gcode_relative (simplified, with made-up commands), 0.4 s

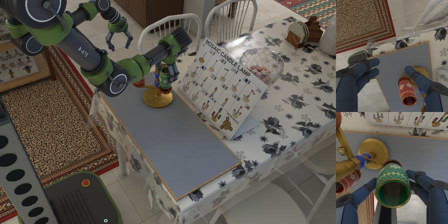R 575 -22 991, 0 -1 -100, 16 -99 1, 50, tips 0 -33 145, 12 34 146, -12 33 146. L 505 284 988, -1 0 -100, 93 -36 0, 50, tips 0 34 146, 12 -33 146, -12 -33 147. Base. Camera -29 -922 1892, 40 57 -72, 84 -54 3

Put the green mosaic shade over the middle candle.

T1 G91 G1 X-0.4 Y-0.1 Z-12.9 A0.0 B0.0 C0.0 S35.1
T2 G91 G1 X0.0 Y0.0 Z0.0 A0.0 B0.0 C0.0 S50.3
